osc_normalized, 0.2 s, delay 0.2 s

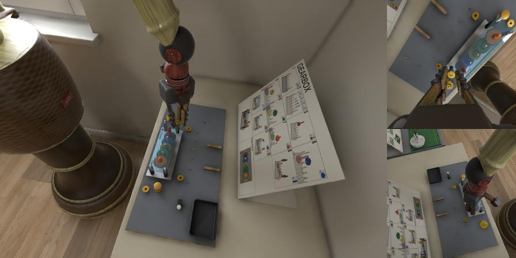R 604 -33 97, 0 0 -100, -79 -61 0, 20. Base. Camera 661 -419 606, 0 57 -82, 99 8 6

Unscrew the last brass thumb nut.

[0.000, 0.000, 0.000, 0.002, -0.003, 0.708, 0.75, 0.000, 0.000, 0.000]
